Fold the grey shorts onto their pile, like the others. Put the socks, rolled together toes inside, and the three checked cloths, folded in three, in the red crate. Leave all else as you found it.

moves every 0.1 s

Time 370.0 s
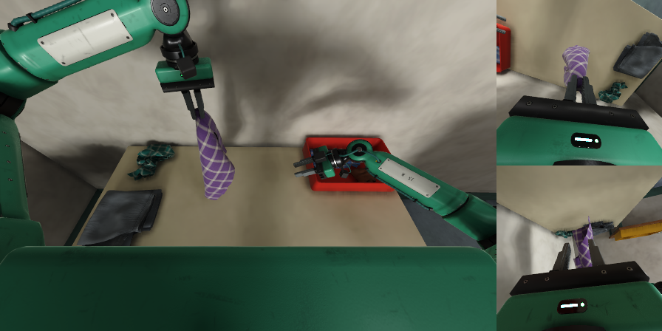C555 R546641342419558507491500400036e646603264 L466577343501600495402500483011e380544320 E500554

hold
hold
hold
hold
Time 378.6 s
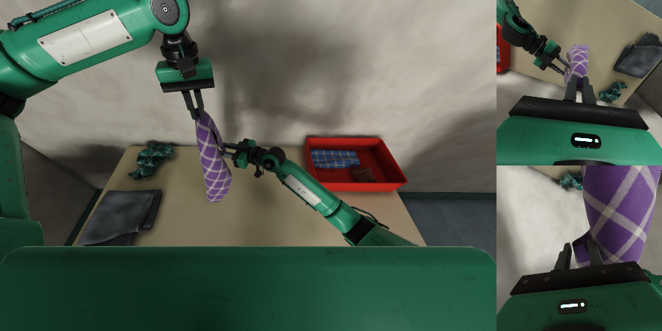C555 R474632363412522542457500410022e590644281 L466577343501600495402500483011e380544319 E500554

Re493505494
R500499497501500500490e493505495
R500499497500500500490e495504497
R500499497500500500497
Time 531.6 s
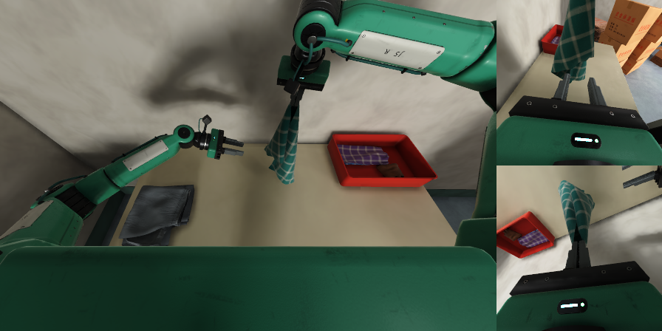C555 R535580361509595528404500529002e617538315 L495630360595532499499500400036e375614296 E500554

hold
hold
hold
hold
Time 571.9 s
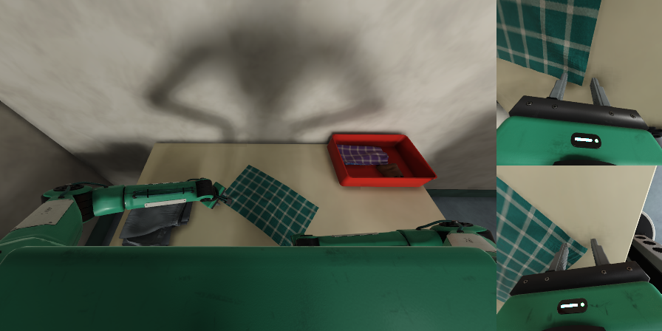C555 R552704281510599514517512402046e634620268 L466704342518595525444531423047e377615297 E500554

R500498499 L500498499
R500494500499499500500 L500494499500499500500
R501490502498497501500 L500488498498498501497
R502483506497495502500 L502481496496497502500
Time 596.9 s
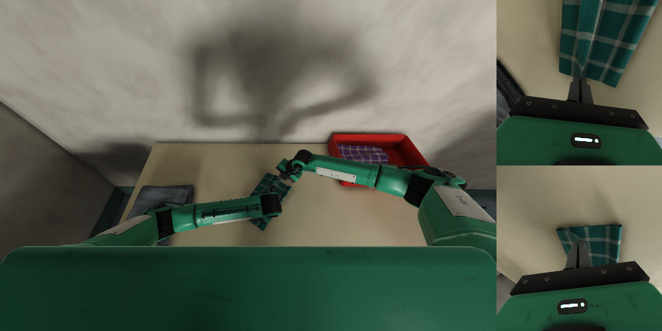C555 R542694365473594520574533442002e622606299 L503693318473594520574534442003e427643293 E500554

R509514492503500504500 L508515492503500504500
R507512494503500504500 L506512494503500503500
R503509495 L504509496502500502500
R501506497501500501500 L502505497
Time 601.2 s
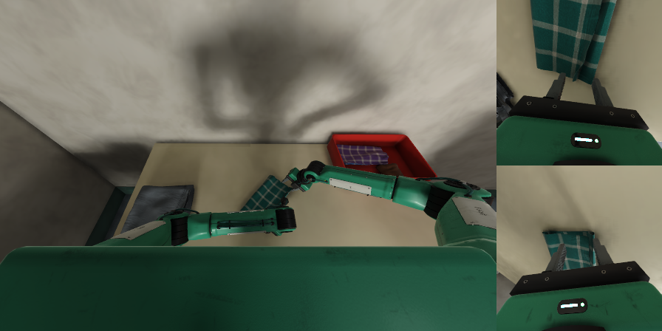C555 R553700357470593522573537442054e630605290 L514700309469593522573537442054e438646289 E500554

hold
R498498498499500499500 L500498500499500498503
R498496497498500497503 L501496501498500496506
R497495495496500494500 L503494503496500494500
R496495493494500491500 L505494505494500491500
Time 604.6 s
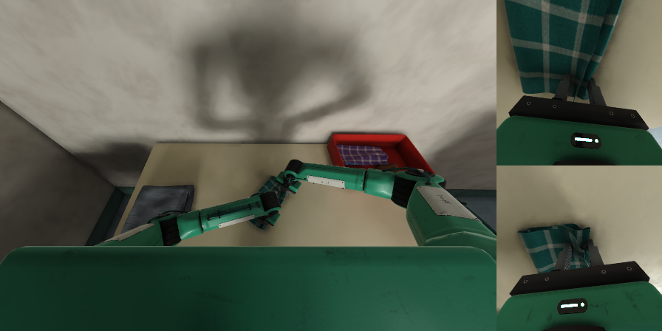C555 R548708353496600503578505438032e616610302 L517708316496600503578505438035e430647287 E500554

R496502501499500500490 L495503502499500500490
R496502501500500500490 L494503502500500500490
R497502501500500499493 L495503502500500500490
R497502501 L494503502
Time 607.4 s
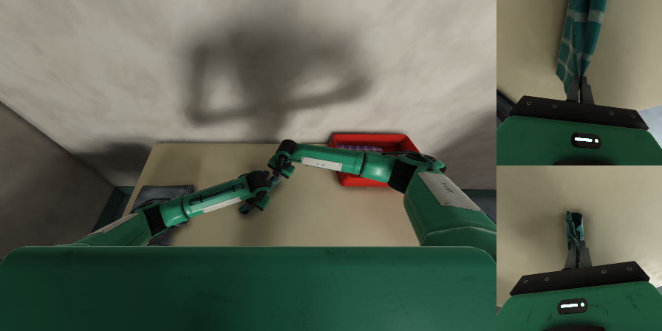C555 R536684360496600503577505437005e612602310 L504684324496600503577505436005e419640294 E500554

R496478506501504500500 L489479510501504500500
R497479506501506500500 L490479512501506500500
R498479507501506500500 L490480513501507501500
R498479507501506501500 L490480514501507501500
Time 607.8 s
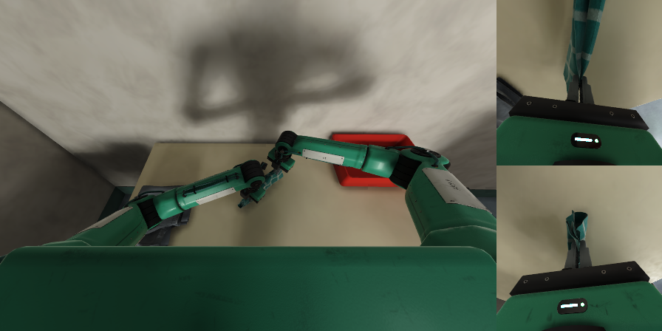C555 R535675363496600504572506431005e613598311 L500676330496600505571506430005e416636298 E500554

R498480507502507501500 L491480515501507501500
R499480507502507500500 L491480516501507501500
R499480507501507500500 L491480517502507501500
R498480506501507500500 L491481516502507501500
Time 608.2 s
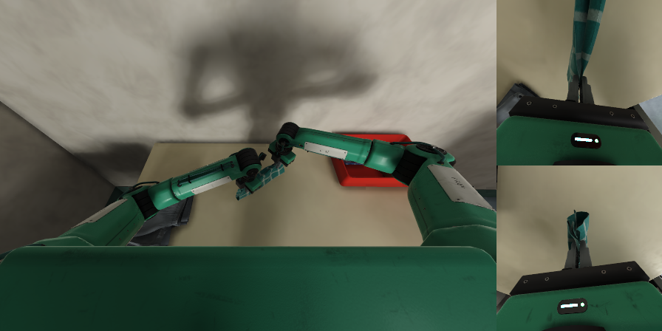C555 R535667367496600507564508424005e613595312 L497667337495600507563509423004e413631304 E500554

R497481506502507501500 L491481516501508501500
R498481506502508501500e499491504 L491481516501508500500
R499480506502509501500 L491480517502508500500
R498480505502509501500 L491480517502509501500
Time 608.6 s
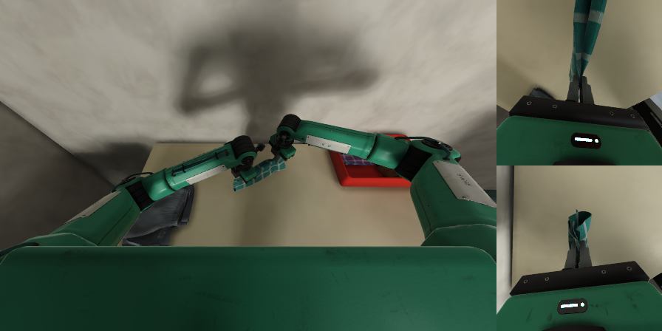C555 R534659370495599510554511417005e614592313 L493659345496599510553511416004e410625309 E500554

R498481504501508501500 L491481517502509501500
R498481505501508501500 L492481517502509501500
R498482505502508500500 L492482518502509501500
R498483505502509500500 L491484518501509501500
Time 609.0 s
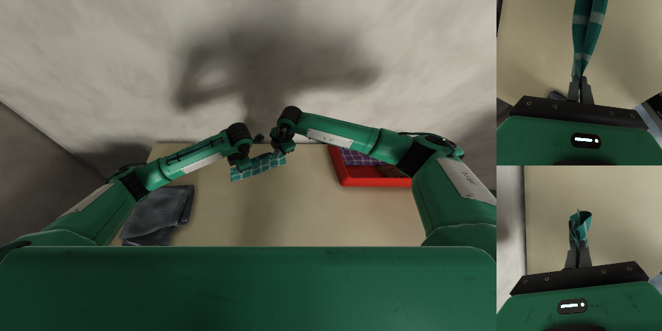C555 R534652372496599513544514411005e614590314 L490652353495599513541514410004e408619313 E500554

R498484505502509501500 L491485518502509501500
R498485505502509501500 L492485519502509501500
R497486505502509501500 L493485519502509501500
R497486505502509501500 L492486520502510501500
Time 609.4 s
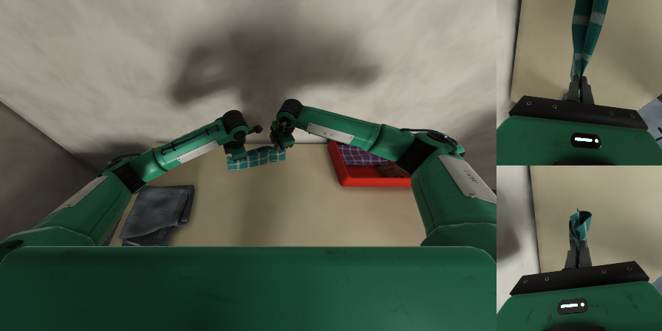C555 R533646375496599516531517407005e613588315 L487646362496599516528517405004e406613317 E500554

R497487506502510501500 L492487520502510501500
R496488505502510501500 L492488520502510500500
R496490504501508501500 L493490518502509500500
R496491503501507501500 L494491516502507501500
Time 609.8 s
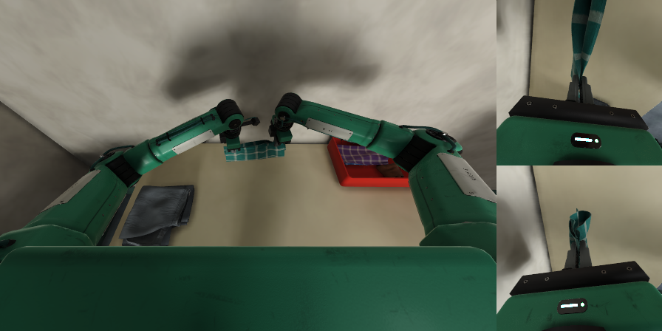C555 R532641377497598519519519404005e612587316 L484641370498598519514519403004e404607319 E500554

R497494502501505500500 L497494511501505501500
R499496501501503500500 L498496506501503500500
L499498502501502500500
hold
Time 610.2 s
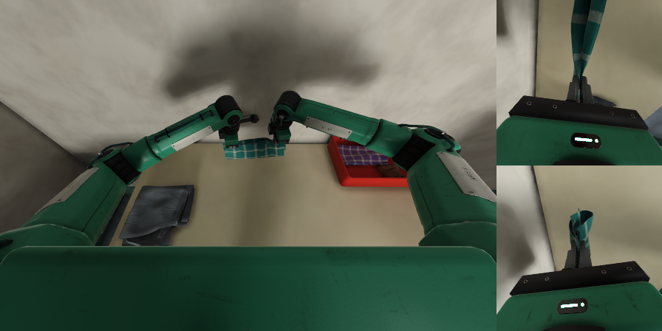C555 R531640378498598520515520403005e611587317 L483640373498598520509520403004e403605320 E500554

hold
hold
R499499499
hold
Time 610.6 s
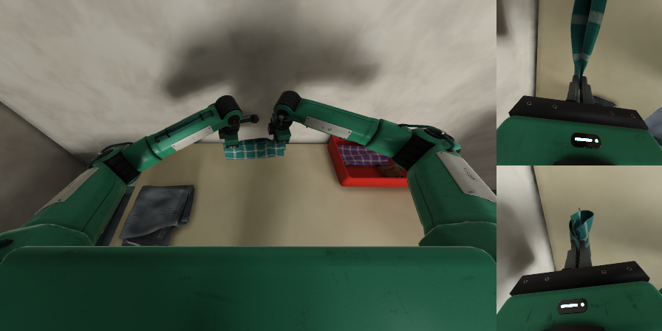C555 R531640378498598520515520403005e611587317 L483640373498598520509520403004e403605320 E500554

L500499498
hold
hold
L500499499
hold
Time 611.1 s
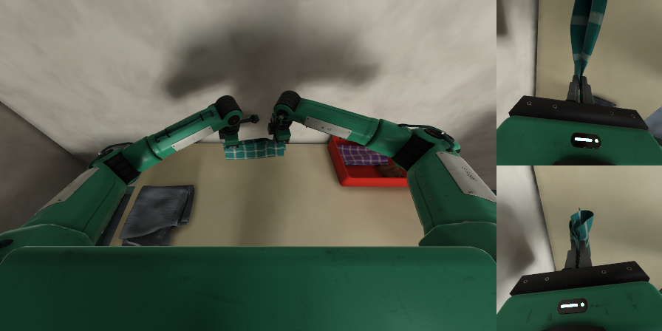C555 R531640378498598520515520403005e611587317 L484640373498598520509520403004e404605320 E500554

hold
hold
hold
B500499500
B501495500
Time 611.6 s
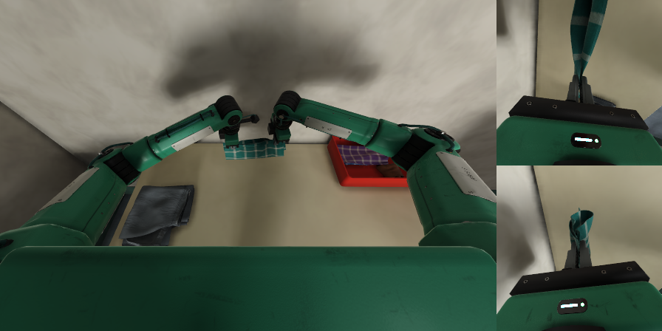C555 R531640378498598520515520403005e611587317 L484640373498598520509520403004e404605320 E500554

B502487499
B503479498
B503472497
B504465496
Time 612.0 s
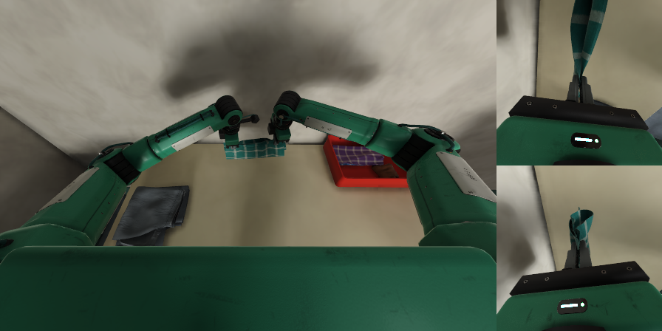C555 R532640378498598520515520403005e612587317 L484640373498598520509520403004e405605320 E500554

B505459496
B507453495
B507447495
B507442494
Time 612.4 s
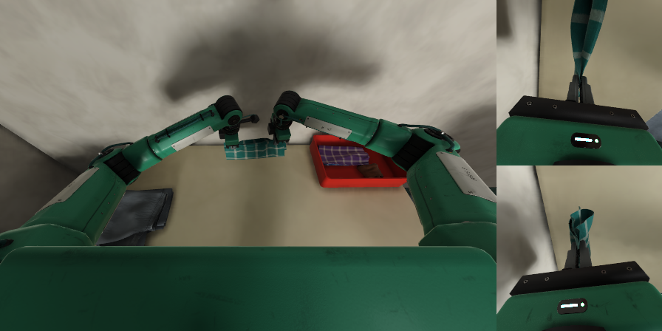C555 R531640378498598520515520403005e611587317 L484640373498598520509520403004e405605320 E500554

B508438494
B509435493
B509432493
R501499499500501500500 B509430493
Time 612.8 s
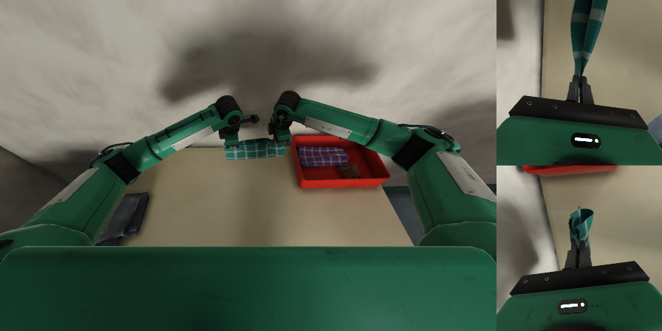C555 R531640378498598520515520403005e611587317 L484640373498598520509520403004e404605320 E500554

B509429493
B509428492
B509429492
R500499499 B509430493
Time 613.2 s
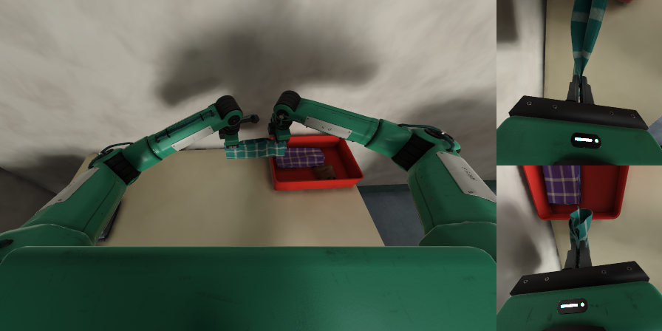C555 R531640378498598520514520403005e610587317 L484640373498598520509520403004e403605320 E500554

B509432493
B508435494
B508439494
B507443494
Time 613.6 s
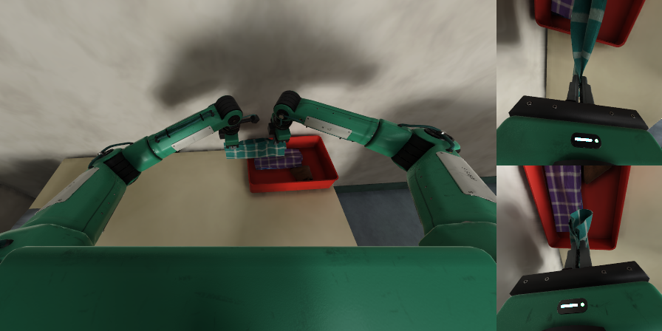C555 R531640378498598520514520403005e610587317 L483640373498598520509520403004e403605320 E500554

B507448494
B506454495
B505460496
B504467497
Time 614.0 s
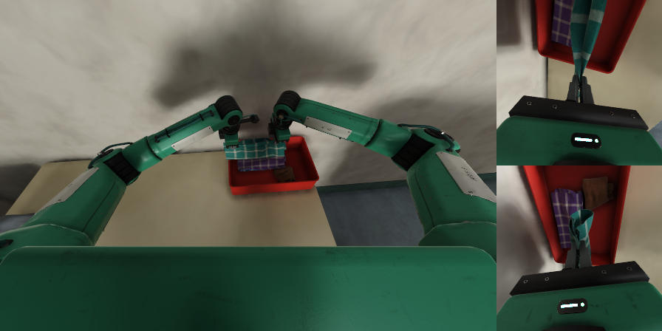C555 R531640378498598520514520403005e612587317 L483640373498598520509520403004e405605320 E500554

B504474497
B503481498
B501488499
hold
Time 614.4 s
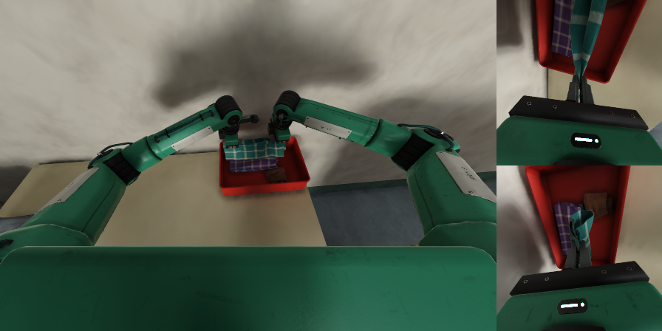C555 R530640378498598520514520403005e609587317 L483640373498598520509520403004e402605320 E500554

hold
hold
hold
hold
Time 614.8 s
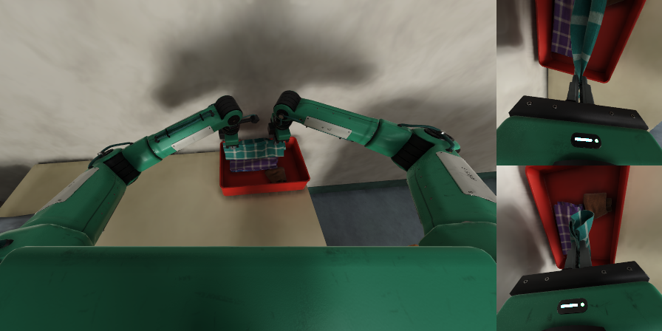C555 R531640378498598520515520403005e611587317 L484640373498598520509520403004e404605320 E500554

hold
hold
hold
hold
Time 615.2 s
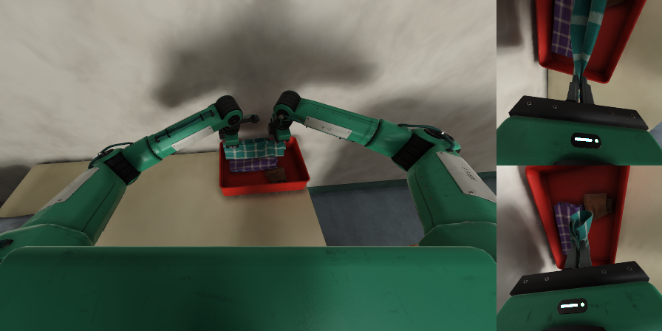C555 R531640378498598520514520403005e610587317 L484640373498598520509520403004e403605320 E500554

hold
hold
hold
hold
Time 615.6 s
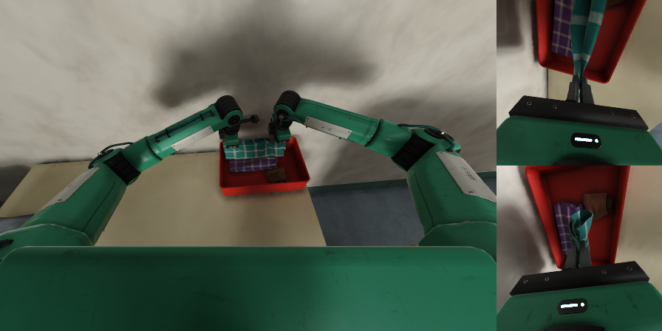C555 R531640378498598520514520403005e611587317 L484640373498598520509520403004e404605320 E500554

hold
hold
hold
R501500501 L500500502
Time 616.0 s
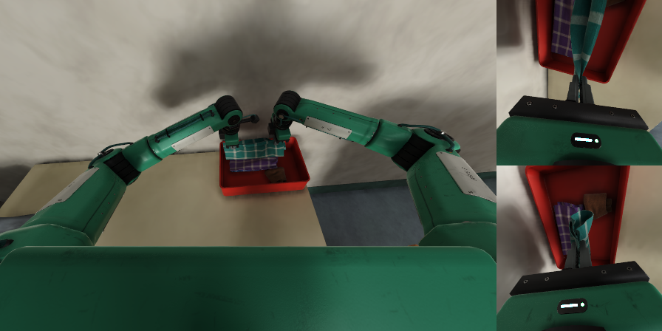C555 R531640378498598520514520403005e611587317 L484640373498598520509520403004e404605320 E500554

R502501504501501500500 L501500506501500500500
R503503510502502500500 L503501512502501500500
R503505514502502501500 L504503517
R504508518502502501500 L503505522502502501500
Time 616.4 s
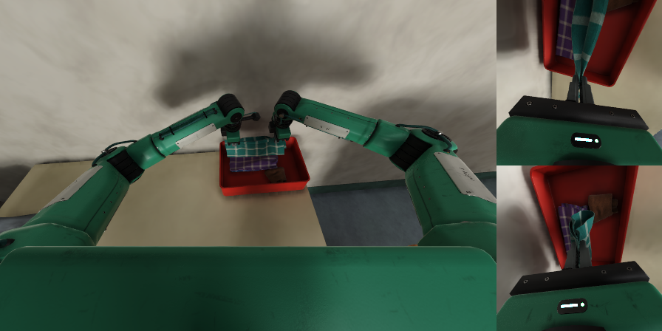C555 R532641382498598521512521403005e610587317 L485641378498598522509522403004e406605322 E500554

R504509521503503501500 L503506524503502501500
R503510521503504501500 L502507524503502501500
R501511521504503501500 L501508524503501500500
R499511521504502500500 L499509524504501500500
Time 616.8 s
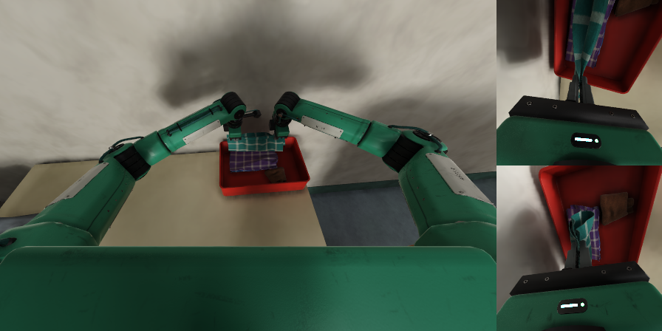C555 R534647393497597526508526404005e607590318 L486645391498597526506526404004e411603324 E500554

R498512521503501500500 L497511523
R497513522503500501500 L496513523503500501500
R497514522504500501500 L497514522504500501500
R497514522504501500500 L498515521504500500500
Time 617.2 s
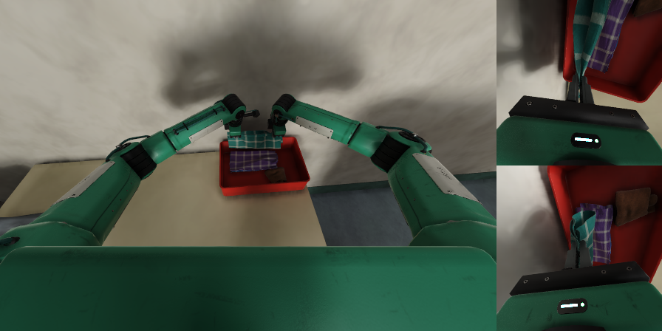C555 R533653403497595530507530405005e601592320 L485651401497595530505530405004e415604324 E500554

R497515521504501500500 L497516520504500500500
R496517519503500500500 L497517518503500500500
R497518517503500500500 L497518517503500500500
R498519516 L497520516503500500500
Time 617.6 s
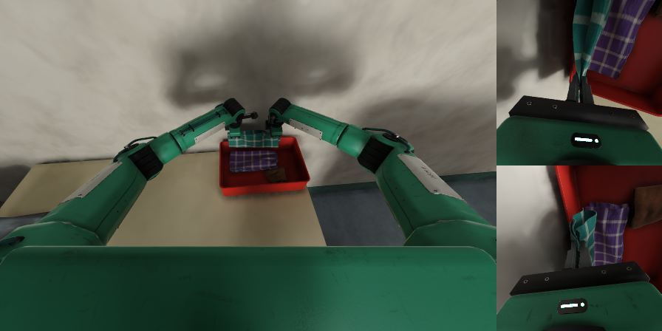C555 R532661412497594534507534406005e594595322 L484660410497594534505534406004e419605325 E500554

R498521515502500500500 L498521515
R499522511502500500500 L499522511502500500500
R499523507502500501500 L499523507
R499521503 L499522503
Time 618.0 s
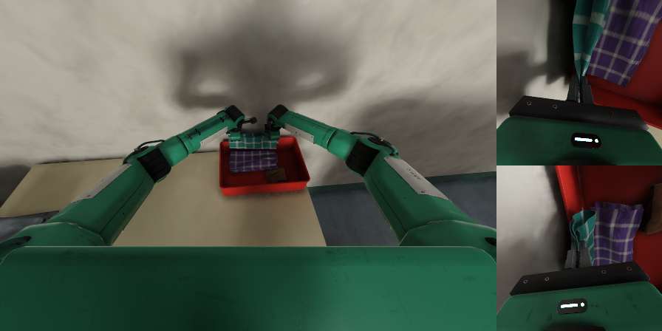C555 R532672417496593536507536407005e587599322 L484670415497593536505536407004e425607324 E500554

R499518500 L499518500
R500513498 L500513497
R500508498 L500508497
R500503498
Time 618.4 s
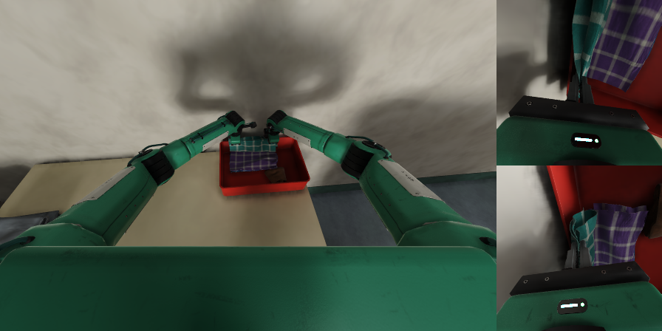C555 R532677417496593536507536407005e584602322 L484676414497593536505536407004e427610323 E500554

hold
hold
hold
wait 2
R501498498 L500498499
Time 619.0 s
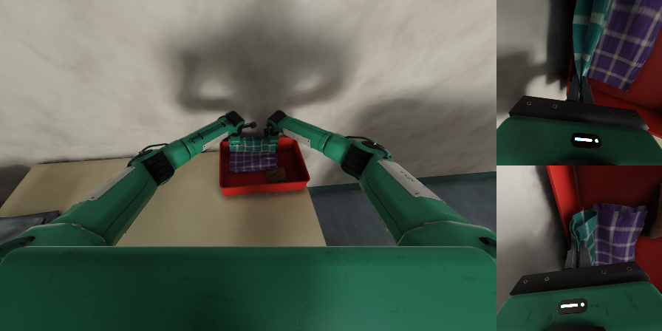C555 R532677417496593536507536407005e584602322 L484676414497593536505536407004e427610323 E500554

hold
hold
hold
hold
R500500500 L499501499
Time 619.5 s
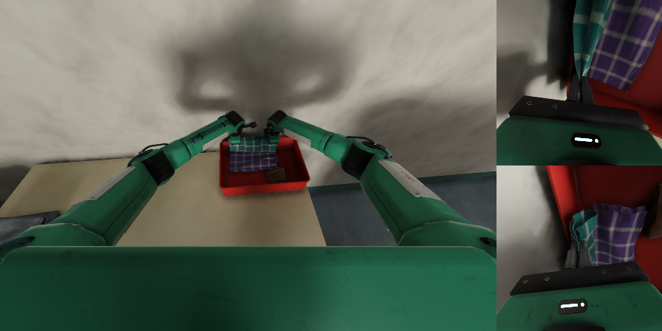C555 R532677417496593536507536407005e585602322 L484675415497593536505536407004e427610323 E500554

R500502502 L499504499
R499504503 L500508499
R499505502 L500510498
R500505497 L500510495
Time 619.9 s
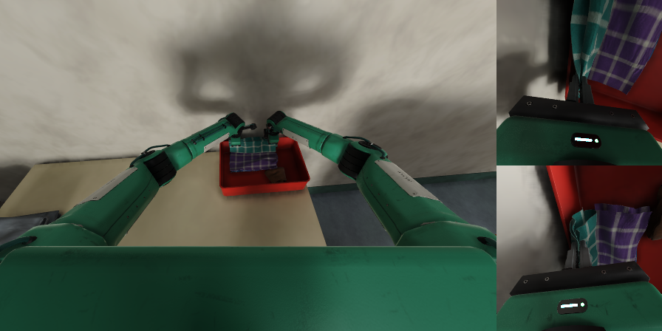C555 R532679418496593536507536407005e582603322 L484679415497593536505536407004e428611323 E500554

R501504491 L500507491
R502504485 L501504486e496503498
R502504481 L502503483e493503497
R502505481 L502505484
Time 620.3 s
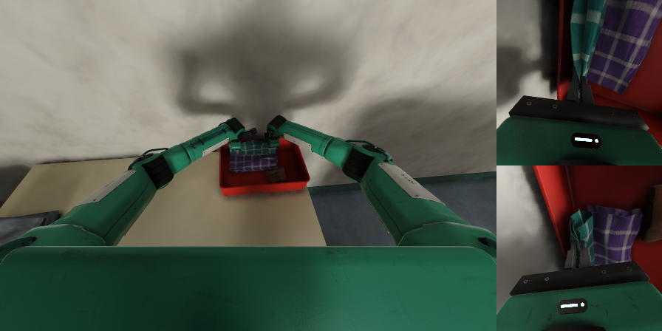C555 R532682413496593536507536407005e587605320 L484682410497593536505536407004e425613321 E500554

R502507483e508502496 L501508485
R501508484 L501510485
R501508485 L501510486
R502509484 L501510486
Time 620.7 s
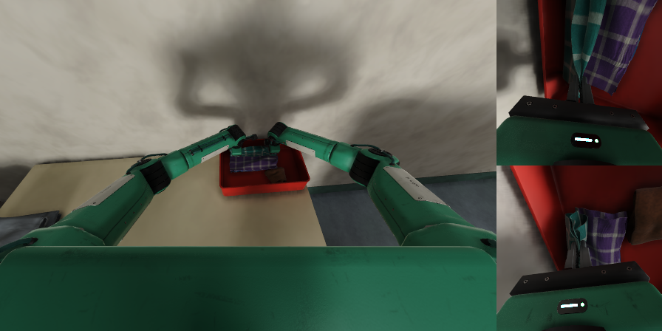C555 R533686406497593536507536407005e591606318 L485686404497593536505536407004e423616319 E500554

R502509485 L501510486
R501510485 L501510486501500500500
R501510485501500500500 L501511486
R501510486 L501512487
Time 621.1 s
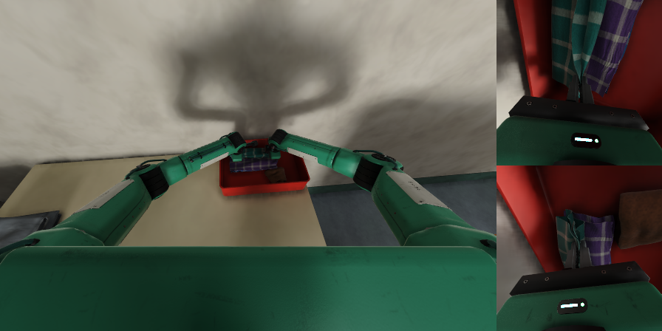C555 R533690401497593536507536407005e594609315 L485691399497593537505537407004e421620316 E500554

R501510487501500500500 L501511488501500501500
R501510489501500500500 L501511489
R501508491502500500500 L501510491502500500500
R500505493 L500506494
